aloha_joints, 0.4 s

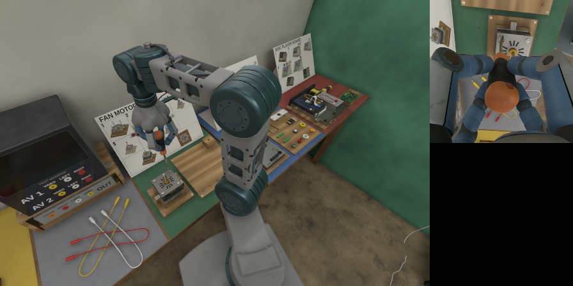R joints 9 -44 -3 103 0 80 -124, 480 150 1091, 0 0 -100, -93 36 0, 33, tips 0 -26 158, 23 0 158, 0 26 158, -23 0 158. Torso joints 592. Base. Camera 13 134 1562, 62 -24 -75, -37 -93 0
[0.159, -0.763, -0.049, 1.797, 0.002, 1.396, -2.166, 0.21, 0.000, -0.026, 0.158, 0.023, 0.000, 0.158, 0.000, 0.026, 0.158, -0.023, 0.000, 0.158, 0.592, 0.000, 0.000, 0.000]

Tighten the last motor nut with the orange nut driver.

[0.084, -0.656, -0.077, 1.830, -0.008, 1.391, -1.577, 0.09, 0.000, -0.018, 0.155, 0.012, 0.000, 0.152, 0.000, 0.013, 0.153, -0.012, 0.000, 0.152, 0.592, 0.000, 0.000, 0.000]
